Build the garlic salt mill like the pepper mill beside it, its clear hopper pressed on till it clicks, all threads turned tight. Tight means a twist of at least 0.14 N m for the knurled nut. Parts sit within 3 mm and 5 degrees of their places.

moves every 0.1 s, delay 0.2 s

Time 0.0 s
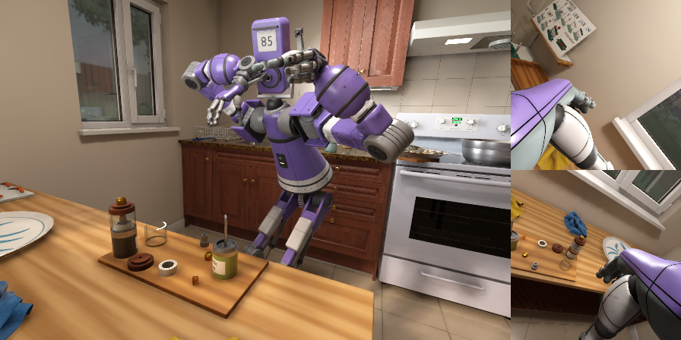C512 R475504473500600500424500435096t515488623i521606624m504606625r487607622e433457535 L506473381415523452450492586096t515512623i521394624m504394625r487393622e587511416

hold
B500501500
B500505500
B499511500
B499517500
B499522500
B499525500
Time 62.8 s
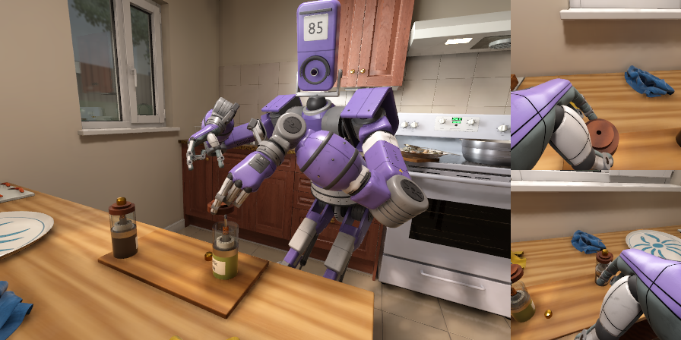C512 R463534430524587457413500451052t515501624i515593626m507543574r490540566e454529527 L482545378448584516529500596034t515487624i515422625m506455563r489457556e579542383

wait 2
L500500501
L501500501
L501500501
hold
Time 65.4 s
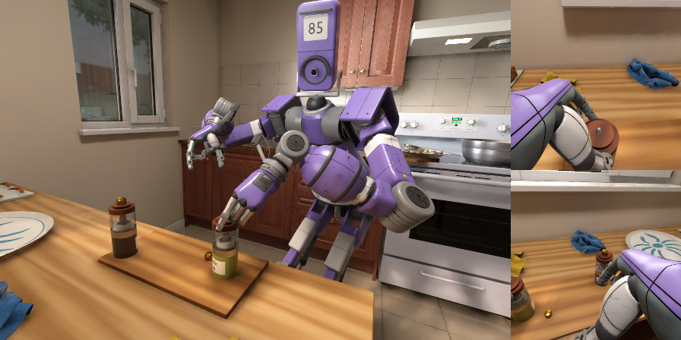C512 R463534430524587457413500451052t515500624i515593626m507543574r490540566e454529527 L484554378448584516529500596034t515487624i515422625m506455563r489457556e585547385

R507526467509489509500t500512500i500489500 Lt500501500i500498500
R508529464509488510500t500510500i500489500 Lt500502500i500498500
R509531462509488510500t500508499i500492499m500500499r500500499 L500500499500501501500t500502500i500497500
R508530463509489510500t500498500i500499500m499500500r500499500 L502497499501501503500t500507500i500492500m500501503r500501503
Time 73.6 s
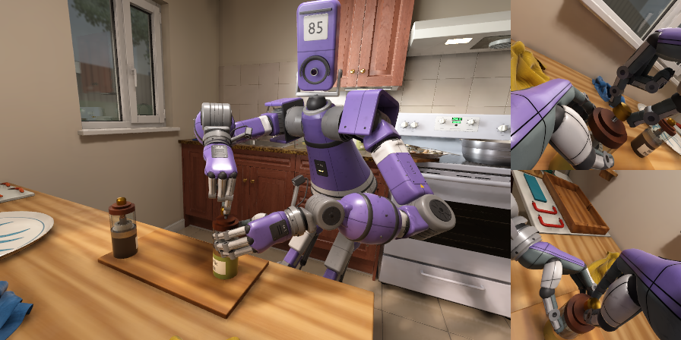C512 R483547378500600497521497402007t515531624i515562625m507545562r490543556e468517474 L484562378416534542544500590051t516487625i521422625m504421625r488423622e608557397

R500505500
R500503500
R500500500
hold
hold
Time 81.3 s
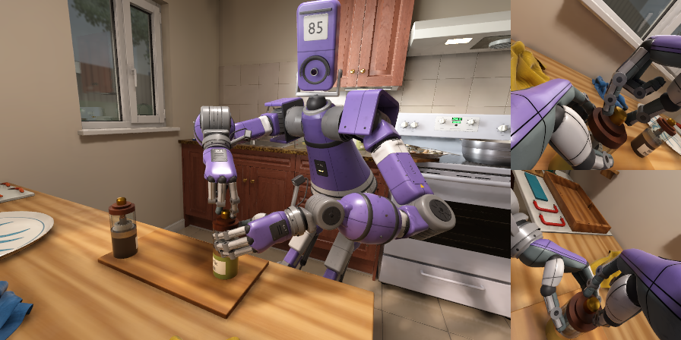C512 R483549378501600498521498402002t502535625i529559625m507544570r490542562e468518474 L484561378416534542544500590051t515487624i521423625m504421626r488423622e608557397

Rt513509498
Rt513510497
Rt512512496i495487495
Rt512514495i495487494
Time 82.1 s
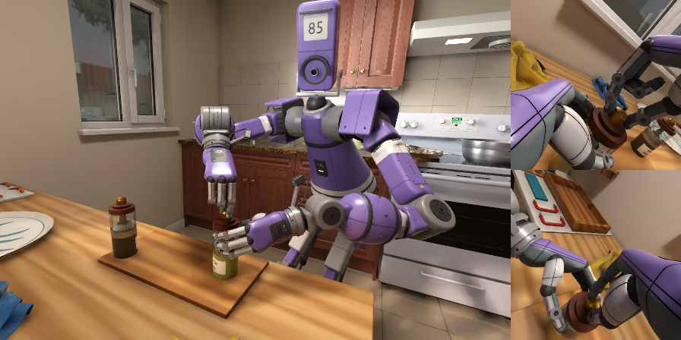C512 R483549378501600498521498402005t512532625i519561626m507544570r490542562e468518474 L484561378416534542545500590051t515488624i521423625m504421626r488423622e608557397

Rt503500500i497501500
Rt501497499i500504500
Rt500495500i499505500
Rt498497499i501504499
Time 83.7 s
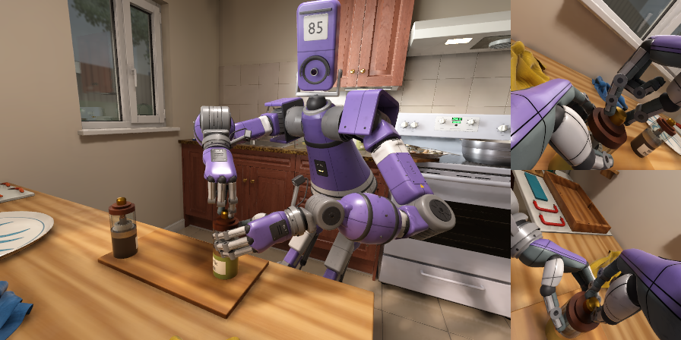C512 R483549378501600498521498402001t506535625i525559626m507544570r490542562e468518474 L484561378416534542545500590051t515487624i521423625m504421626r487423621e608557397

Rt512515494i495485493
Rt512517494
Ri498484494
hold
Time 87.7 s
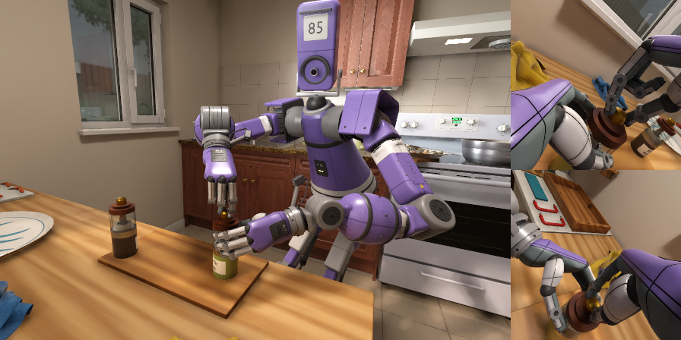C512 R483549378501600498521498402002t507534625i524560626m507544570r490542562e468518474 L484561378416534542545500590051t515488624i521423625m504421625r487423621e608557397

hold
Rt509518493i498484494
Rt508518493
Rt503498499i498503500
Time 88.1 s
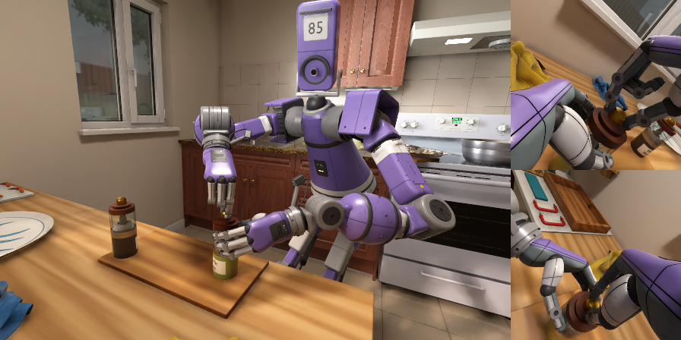C512 R483549378501600498521498402006t514532625i517561626m507544570r490542562e468518474 L484561378416534542545500590051t515488624i521423625m504421625r487423621e608557397

Rt502495500i499505500
Rt499495500i500505500
Rt493498500i505502500
Rt488502500i511498500
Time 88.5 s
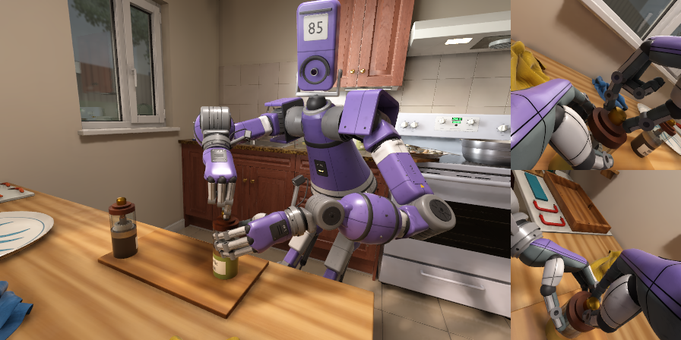C512 R483549378501600498521498402012t517528624i515566625m507544570r490542562e468518474 L484561378416534542545500590051t515487624i521423625m504421625r487423621e608557397

Rt485506500i513494500
Rt490508500i509493500
Rt499510499i502491498
Rt508514498i495487496
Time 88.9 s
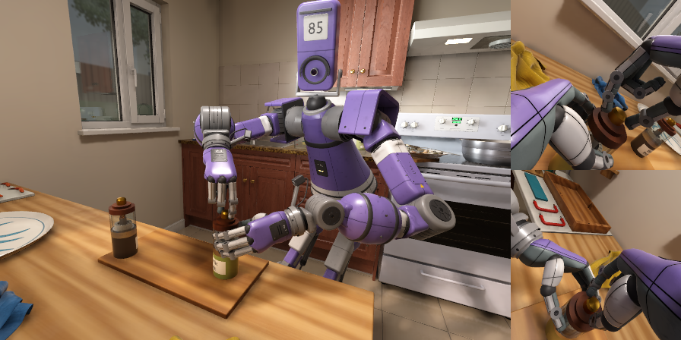C512 R483549378501600498521498402008t503530625i527563626m507544570r490542562e468518474 L484561378416534542545500590051t515487624i521423625m504421625r487423621e608557397

Rt513516497i493484494
Rt514509499i494488496
Rt513509498
Rt513510497i494488495
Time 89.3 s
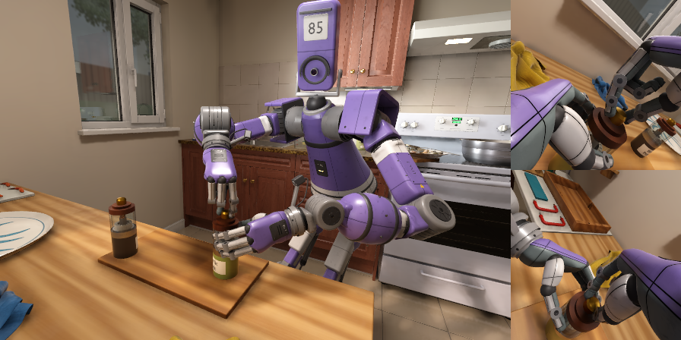C512 R483549378501600498521498402000t504537624i527557625m507544570r490542562e468518474 L484561378416534542545500590051t515488624i521423625m504421625r487423621e608557397

Rt513512496i494487494
Rt513513495i494486494
Rt512515495
Rt511516494i496485494
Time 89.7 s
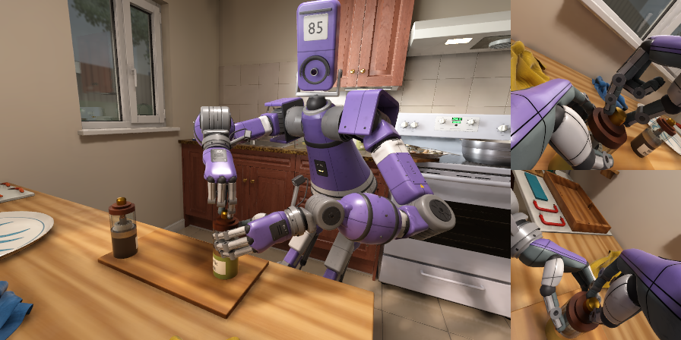C512 R483549378501600498521498402003t508534625i523560626m507544570r490542562e468518474 L484561378416534542545500590051t515488624i521423625m504421625r487423621e608557397

Rt511518494i498484494
hold
Rt504499500i498501500
Rt502496500i498504500
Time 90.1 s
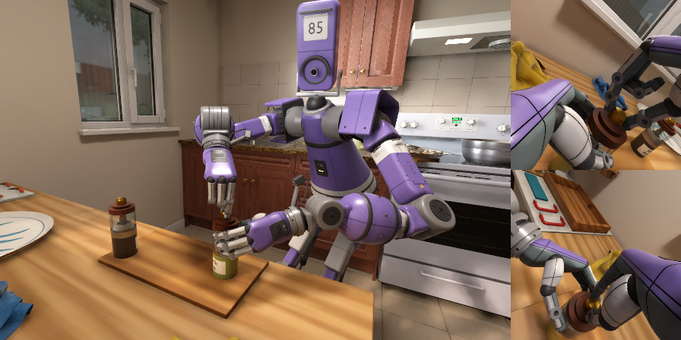C512 R483549378501600498521498402006t514531625i517562626m507544570r490542562e468518474 L484561378416534542545500590051t515488624i521423625m504421625r487423621e608557397

Rt501495500i499505500
Rt497497499i503503499
Rt490501500i509500500
Rt486505500i513496500
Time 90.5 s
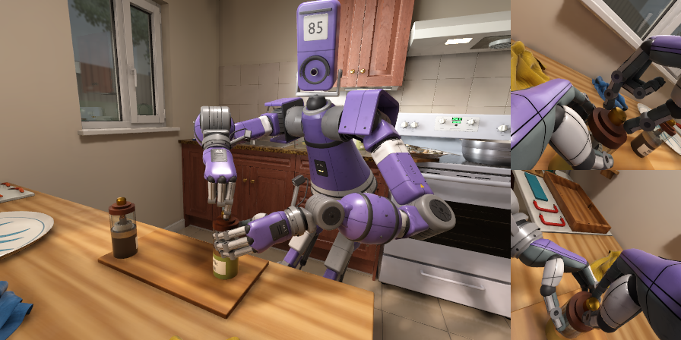C512 R483549378501600498521498402012t516528625i515566626m507544570r490542562e468518474 L484561378416534542545500590051t515488624i521423625m504421625r487423621e608557397

Rt487507500i512493500
Rt495509499i505491499
Rt505512498i497488497
Rt512516497i493484495
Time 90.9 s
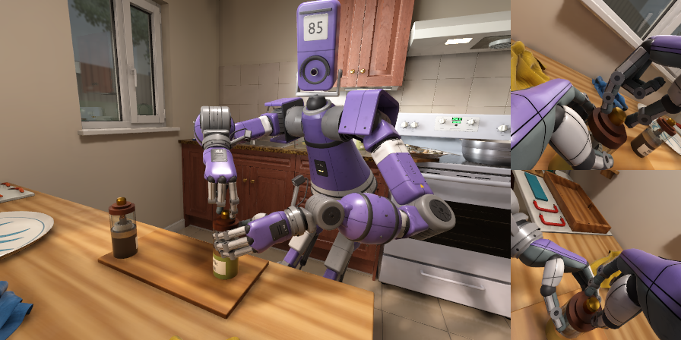C512 R483549378501600498521498402004t501533625i530560625m507544570r490542562e468518474 L484561378416534542545500590051t515488624i521423625m504421625r487423621e608557397

Rt514510499i493487496
Ri494488496
Rt514510498i494488495
Rt513512496i494487494
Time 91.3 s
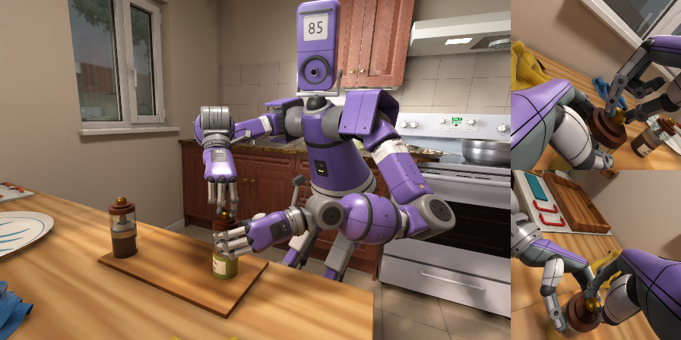C512 R483549378501600498521498402001t505535625i526558626m507544570r490542562e468518474 L484561378416534542545500590051t515488624i521423625m504421625r487423621e608557397

Rt512514495
Rt512515494i494485493
Rt511516494
Rt510517494i497484494
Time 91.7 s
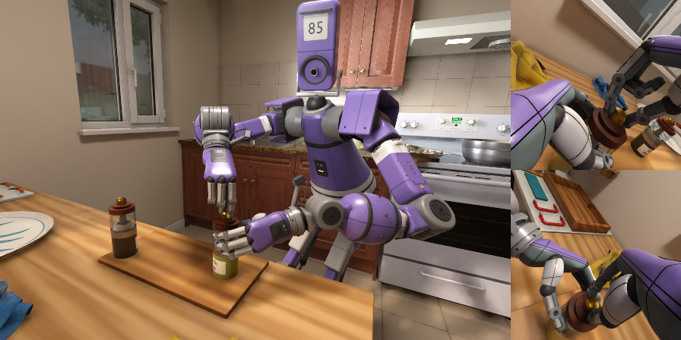C512 R483549378501600498521498402004t510533625i522561626m507544570r490542562e468518474 L484561378416534542545500590051t515488624i521423625m504421625r487423621e608557397

hold
Rt502500500i498501500
Rt501497500i498503500
Rt501495500i498505500
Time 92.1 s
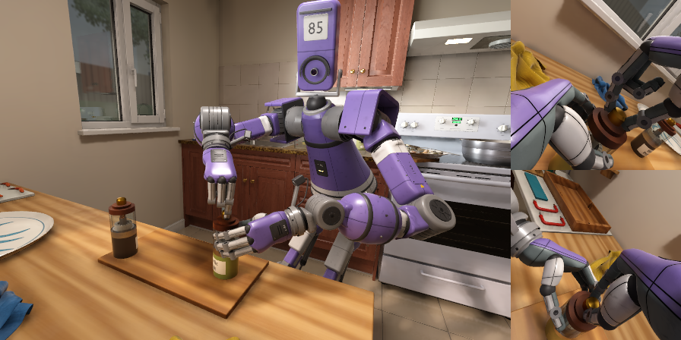C512 R483549378501600498521498402006t516532625i517562626m507544570r490542562e468518474 L484561378416534542545500590051t515488624i521423625m504421625r487423621e608557397

Rt498496499i500503499
Rt492499500i506501500
Rt487503500i512497500
Rt486507500i513494500
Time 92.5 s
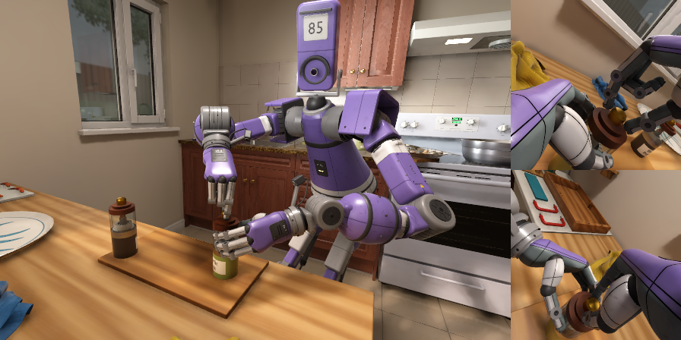C512 R483549378501600498521498402013t516527624i515566625m507544570r490542562e468518474 L484561378416534542545500590051t515488624i521423625m504421625r487423621e608557397

Rt492508499i509493499
Rt501511499i500490498
Rt510514498i494486496
Rt512515497i492484495
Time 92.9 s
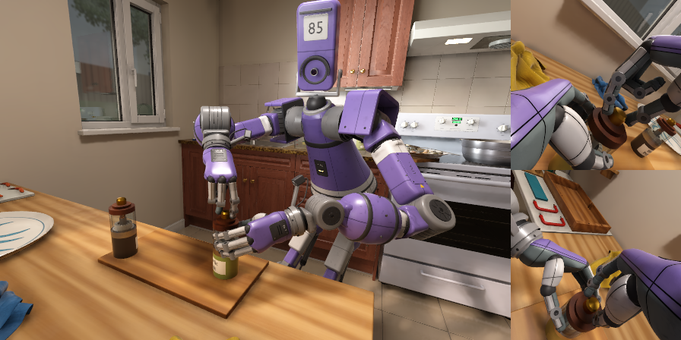C512 R483549378501600498521498402001t502535624i529559625m507544570r490542562e468518474 L484561378416534542545500590051t515488624i521423625m504421625r487423621e608557397

Rt514510499i494488496
Rt514510498
Ri495487495
Rt513512496i495487494
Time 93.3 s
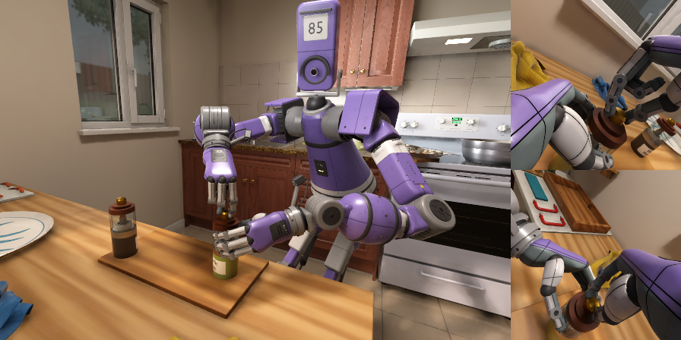C512 R483549378501600498521498402001t505536625i525559626m507544570r490542562e468518474 L484561378416534542545500590051t515488624i521423625m504421625r487423621e608557397

Rt513514495i495486494
Rt512515494i495485493
Rt511516494i496484494
Rt510517494
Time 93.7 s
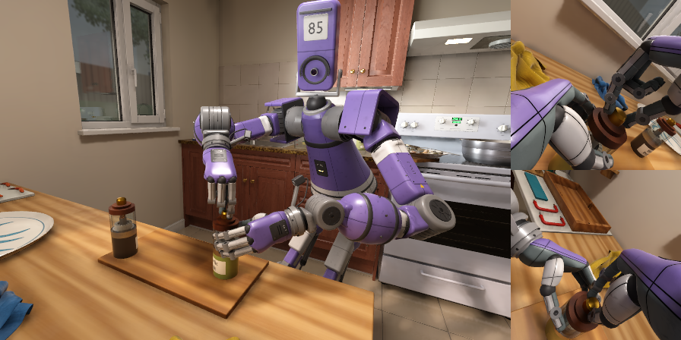C512 R483549378501600498521498402004t510533625i522561626m507544570r490542562e468518474 L484561378416534542545500590051t515488624i521423625m504421625r487423621e608557397

hold
Rt503498500i499502500
Rt502495500i499505500
Rt500495500
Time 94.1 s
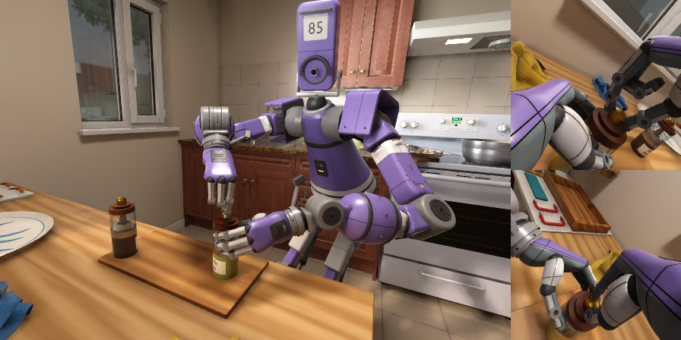C512 R483549378501600498521498402007t516531625i516562626m507544570r490542562e468518474 L484561378416534542545500590051t515488624i521423625m504421625r487423621e608557397

R500500500t495497499i503503499
Rt488501500i509499500
Rt486506500i513495500
Rt489508500i511493500
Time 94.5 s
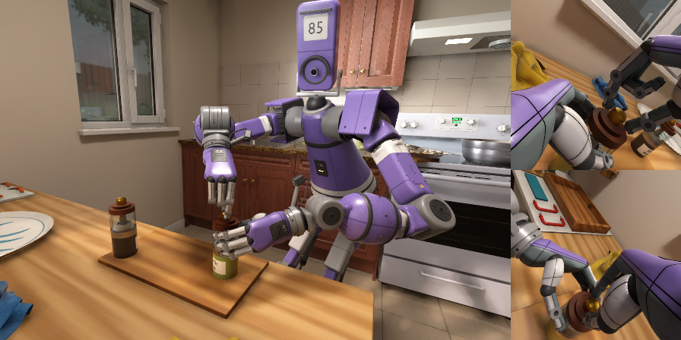C512 R483549378501600498521498402013t514527624i517566625m507544570r490542562e468518474 L484561378416534542545500590051t515488624i521423625m504421625r487423621e608557397

Rt497510499i503491499
Rt507513498i496487497
Rt512516497i493484495
Rt514510499i494488496
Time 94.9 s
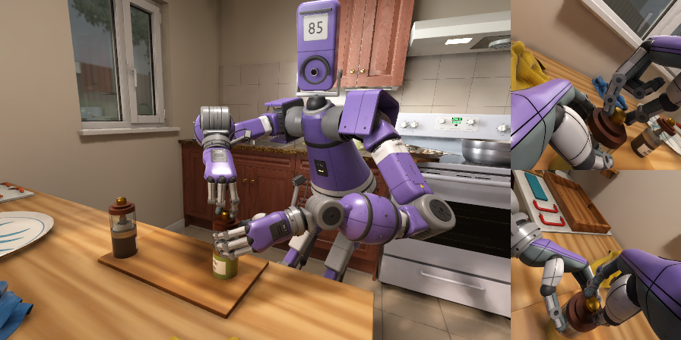C512 R483549378501600498521498402001t502536624i529559625m507544570r490542562e468518474 L484561378416534542545500590051t515488624i521423625m504421625r487423621e608557397

hold
Rt513510498i494488495
Rt513512496i494487494
Rt513513495
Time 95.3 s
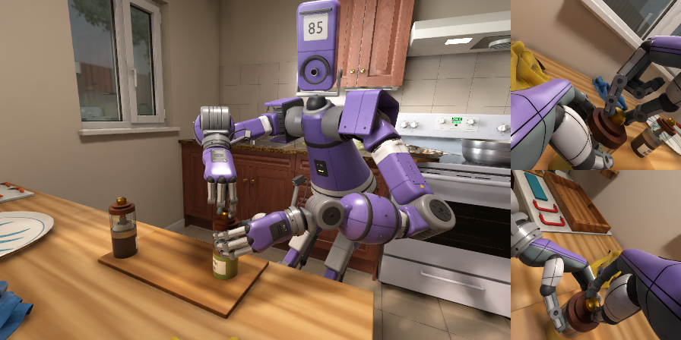C512 R483549378501600498521498402001t506536625i526558626m507544570r490542562e468518474 L484561378416534542545500590051t515488624i521423625m504421625r487423621e608557397

Rt513514494i495485493
Rt512516494
Rt511517494i497484494
hold
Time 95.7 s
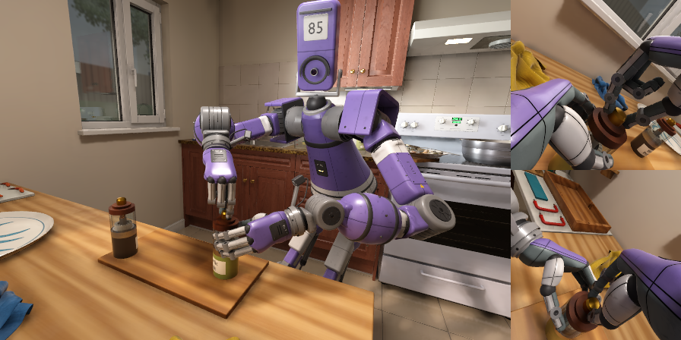C512 R483549378501600498521498402005t510532625i520561626m507544570r490542562e468518474 L484561378416534542545500590051t515488624i521423625m504421625r487423621e608557397

Rt504500500i498501500
Rt502496500i500504500
Rt501495500i500505500
Rt498497500i502503500
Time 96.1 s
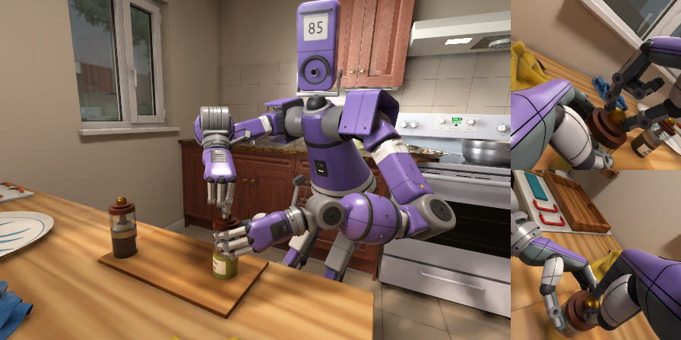C512 R483549378501600498521498402009t516530625i515564626m507544570r490542562e468518474 L484561378416534542545500590051t515488624i521423625m504421625r487423621e608557397

Rt491500500i507500500
Rt486504500i512496500
Rt486507500i513493500
Rt493508499i507492499
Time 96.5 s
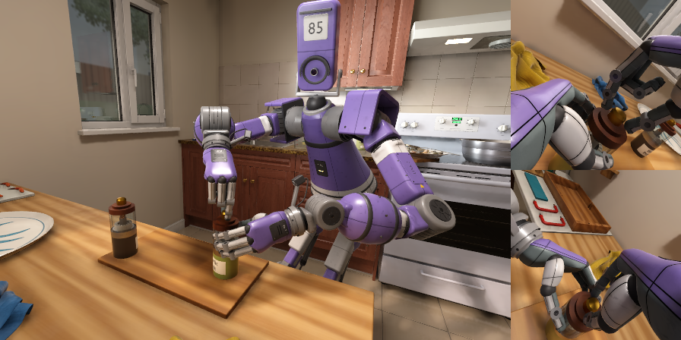C512 R483549378501600498521498402012t511528625i520566626m507544570r490542562e468518474 L484561378416534542545500590051t515488624i521423625m504421625r487423621e608557397

Rt503512499i499489498
Rt511515497i493485495
Rt512515497i492484494
Rt514509498i494488495
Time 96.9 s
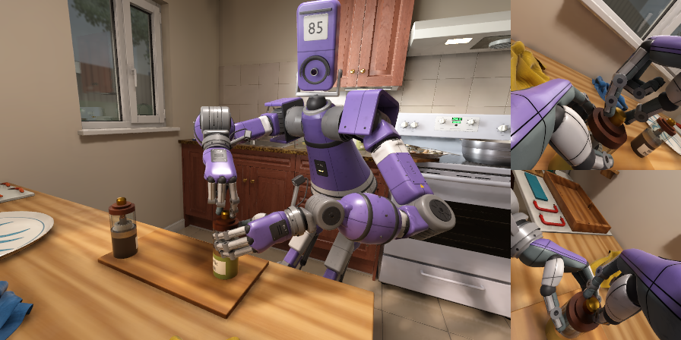C512 R483549378501600498521498402000t503537624i528558625m507544570r490542562e468518474 L484561378416534542545500590051t515488624i521423625m504421625r487423621e608557397

Rt514509498i494488495
Rt514511497
Rt512513496i494487494
Rt512515495
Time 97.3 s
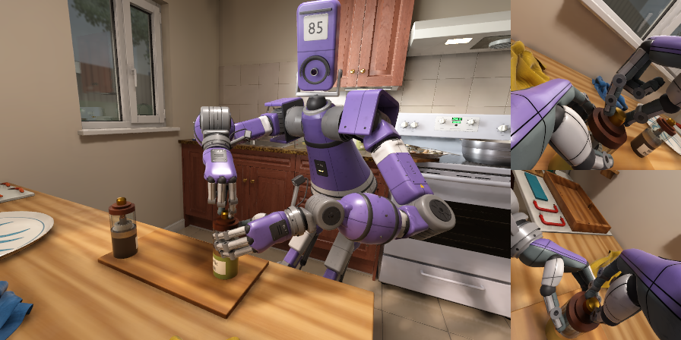C512 R483549378501600498521498402002t507534625i525559626m507544570r490542562e468518474 L484561378416534542545500590051t515488624i521423625m504421625r487423621e608557397

Rt511516494i495485494
hold
Rt509518493
hold
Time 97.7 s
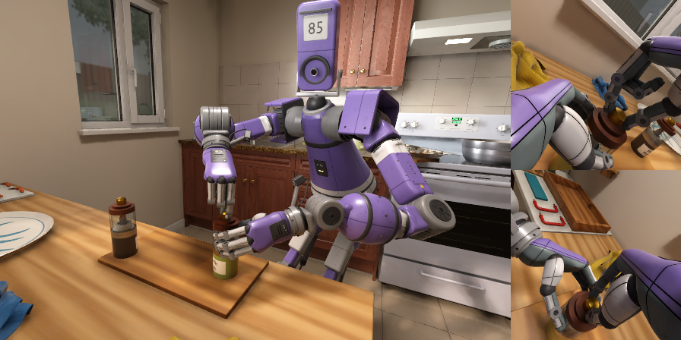C512 R483549378501600498521498402006t514532625i517562626m507544570r490542562e468518474 L484561378416534542545500590051t515488624i521423625m504421625r487423621e608557397

Rt501498499i499502500
Rt500495500i499505500
Rt498495500 Lm500513497r501506500
Rt493498500i505502500
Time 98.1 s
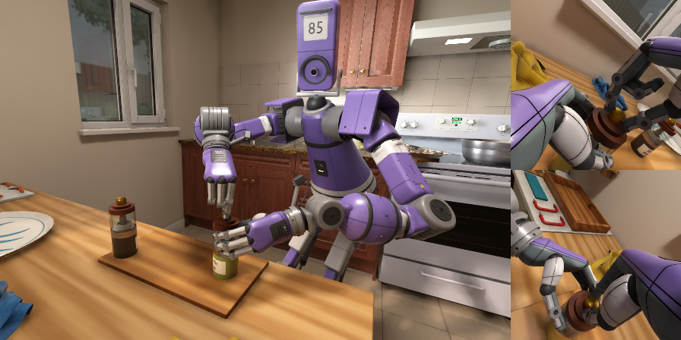C512 R483549378501600498521498402008t517531624i516563626m507544570r490542562e468518474 L484561378416534542545500590051t515488624i521423625m504421625r487423621e608557397

Rt488502500i511498500
Rt485506500i513494500
Rt490508500i510493500
Rt499510499i502491498
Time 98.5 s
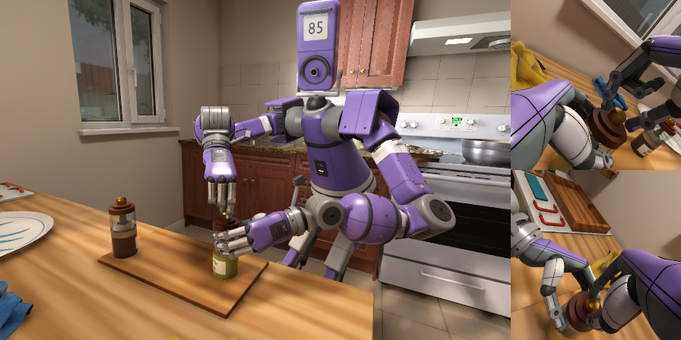C512 R483549378501600498521498402010t506529625i525564626m507544570r490542562e468518474 L484561378416534542544500590051t515488624i521423625m504421625r487423622e608557397

Rt508514498i495487496
Rt512516497i492484494
Rt514509499i494488496
Rt514509498i495488496
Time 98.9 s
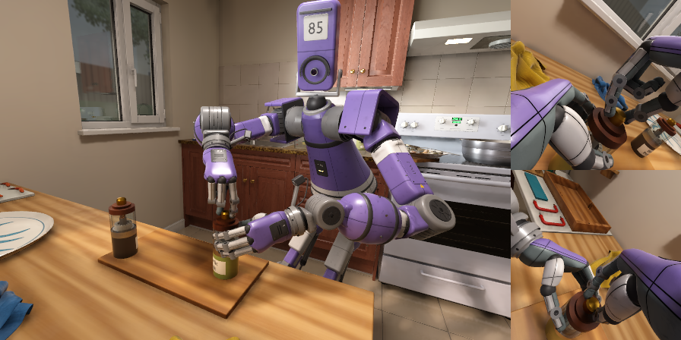C512 R483549378501600498521498402000t503537624i528558625m507544570r490542562e468518474 L484561378416534542544500590051t515487624i521423625m504421625r487423622e608557397

Rt514510497i495488495
Rt513512496i494487494
Rt512513495
Rt512515495i495485494
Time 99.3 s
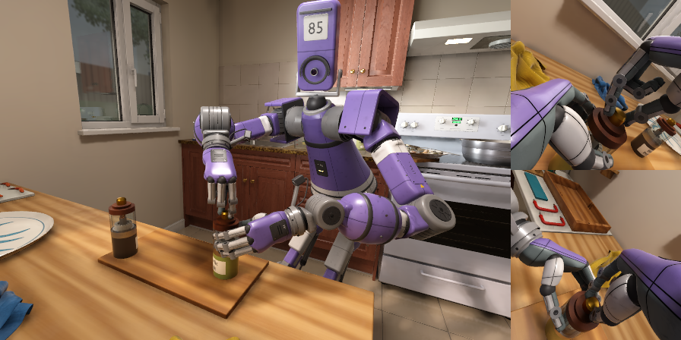C512 R483549378501600498521498402002t508534625i524560626m507544570r490542562e468518474 L484561378416534542545500590051t515488624i521423625m504421625r487423622e608557397

Rt512516494i496484494
hold
hold
Rt503499500i498501500
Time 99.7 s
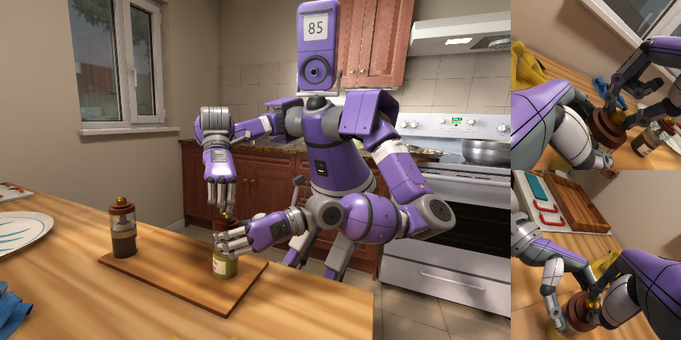C512 R483549378501600498521498402006t512532625i518561626m507544570r490542562e468518474 L484561378416534542545500590051t515488624i521423625m504421625r487423622e608557397

Rt502496500i498504500
Rt501496500i498505500
Rt497497499i502503499
Rt490500499i508500499
